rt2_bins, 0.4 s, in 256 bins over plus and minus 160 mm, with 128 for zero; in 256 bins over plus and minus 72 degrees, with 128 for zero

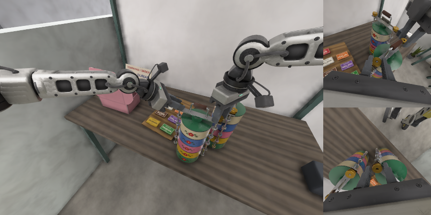R 408 -197 303, 0 0 -100, -50 86 0, 34. L 473 -68 303, 18 -80 -58, -98 -22 0, 24. Base. Head 0 42. Camera 124 0 603, 74 0 -67, 0 -100 0

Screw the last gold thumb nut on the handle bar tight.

0 128 128 128 128 128 128 228 128 128 128 128 128 128 205 128 128 128 128 128
